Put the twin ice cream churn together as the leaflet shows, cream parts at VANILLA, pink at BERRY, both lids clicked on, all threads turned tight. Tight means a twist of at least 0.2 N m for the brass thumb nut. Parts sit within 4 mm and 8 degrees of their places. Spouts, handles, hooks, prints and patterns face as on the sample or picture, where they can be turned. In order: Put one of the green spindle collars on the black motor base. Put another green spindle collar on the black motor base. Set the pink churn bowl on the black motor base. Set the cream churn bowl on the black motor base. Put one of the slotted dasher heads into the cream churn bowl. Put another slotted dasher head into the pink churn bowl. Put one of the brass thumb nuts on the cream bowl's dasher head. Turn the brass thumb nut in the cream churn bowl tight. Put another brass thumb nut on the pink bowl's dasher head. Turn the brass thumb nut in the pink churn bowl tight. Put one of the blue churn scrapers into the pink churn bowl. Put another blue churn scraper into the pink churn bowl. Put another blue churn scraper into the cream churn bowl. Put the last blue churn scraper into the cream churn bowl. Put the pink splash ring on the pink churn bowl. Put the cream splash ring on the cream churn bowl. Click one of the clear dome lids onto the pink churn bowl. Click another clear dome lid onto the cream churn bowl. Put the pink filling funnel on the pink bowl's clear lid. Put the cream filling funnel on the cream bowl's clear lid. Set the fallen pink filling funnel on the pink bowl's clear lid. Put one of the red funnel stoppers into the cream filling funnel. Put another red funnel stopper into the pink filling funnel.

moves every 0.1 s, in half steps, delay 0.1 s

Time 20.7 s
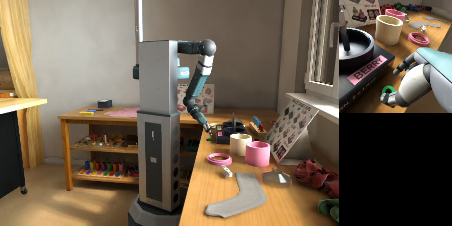C511 R561607640545589504509500400031t515515624i515578625m506543574e555482634

R499534501
R499532501
R499526499
R499516499
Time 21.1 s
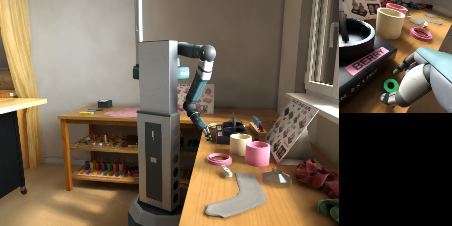C511 R561613640545589504509500400031t515515624i515578625m506543574e555489634

hold
R500500500500500500500
hold
Rt500505500i500495500
hold
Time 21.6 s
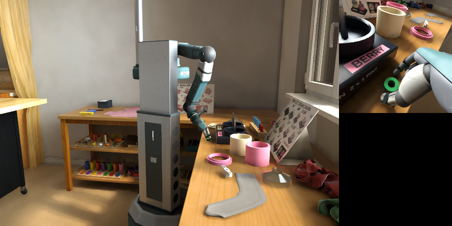C511 R561614640545589504509500400030t515516624i515578626m506543574e555489634

Ri500495500
Rt500504500i500495500
Rt500504500i500495500
Rt500504500i500495500
